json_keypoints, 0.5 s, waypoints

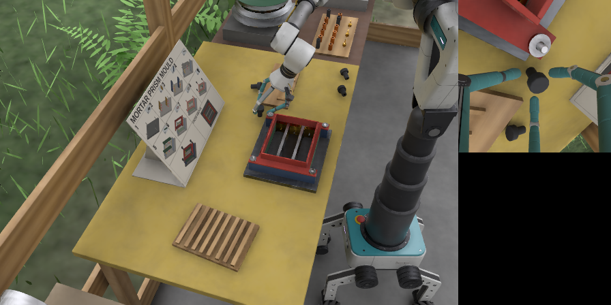R 504 -208 35, 41 -12 -90, 88 -19 43, 48, tips 0 -30 200, 27 15 199, -27 15 199. Base. Camera 536 1020 1166, 5 -67 -74, -100 -3 -4
{"arm": {"points": [454.7, -193.8, 142.9, 474.3, -201.8, 20.0, 534.4, -215.1, 49.3], "thumb": [0.0, -30.0, 199.8], "index": [26.8, 15.4, 199.4], "middle": [-26.6, 14.9, 199.4]}, "base": [0.0, 0.0, 0.000]}

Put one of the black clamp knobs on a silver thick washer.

{"arm": {"points": [507.0, -206.3, 158.3, 474.1, -199.3, 38.2, 540.6, -214.4, 38.5], "thumb": [0.0, -29.8, 199.7], "index": [26.6, 15.2, 199.3], "middle": [-26.4, 15.8, 199.7]}}
